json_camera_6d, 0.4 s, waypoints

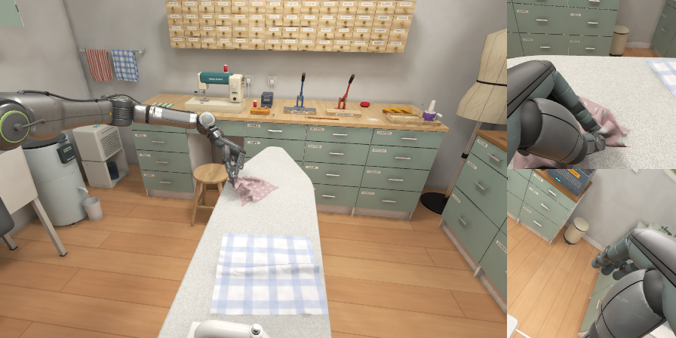R 53 -187 136, -1 88 48, 99 8 -11, 114, tips 18 -13 147, 25 124 148, 5 125 149, -15 125 145, -33 123 122. L -77 24 1010, 2 98 -18, -100 1 -3, 0, tips 18 -46 149, 19 -63 150, 7 -53 75, -12 -51 66, -26 -49 61. Camera 1469, 1 -88 -48
{"right": {"position": [0.053, -0.187, 0.136], "rotation": [0.136, -0.475, 0.870, 0.991, 0.077, -0.113], "gripper": 0.114, "thumb": [0.018, -0.013, 0.147], "index": [0.025, 0.124, 0.148], "middle": [0.005, 0.125, 0.149], "ring": [-0.015, 0.125, 0.145], "little": [-0.033, 0.123, 0.122]}, "left": {"position": [-0.077, 0.024, 1.010], "rotation": [0.025, -0.178, -0.984, -1.000, 0.012, -0.027], "gripper": 0.000, "thumb": [0.018, -0.046, 0.149], "index": [0.019, -0.063, 0.150], "middle": [0.007, -0.053, 0.075], "ring": [-0.012, -0.051, 0.066], "little": [-0.026, -0.049, 0.061]}}

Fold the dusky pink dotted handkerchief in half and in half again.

{"right": {"position": [0.052, -0.187, 0.136], "rotation": [0.136, -0.476, 0.869, 0.991, 0.075, -0.114], "gripper": 0.114, "thumb": [0.018, -0.013, 0.147], "index": [0.025, 0.124, 0.148], "middle": [0.005, 0.125, 0.149], "ring": [-0.015, 0.125, 0.145], "little": [-0.033, 0.123, 0.122]}, "left": {"position": [-0.087, 0.051, 0.991], "rotation": [-0.157, 0.130, -0.979, -0.986, -0.081, 0.147], "gripper": 0.000, "thumb": [0.020, -0.064, 0.143], "index": [0.022, -0.046, 0.143], "middle": [0.007, -0.053, 0.075], "ring": [-0.012, -0.052, 0.066], "little": [-0.025, -0.049, 0.061]}}
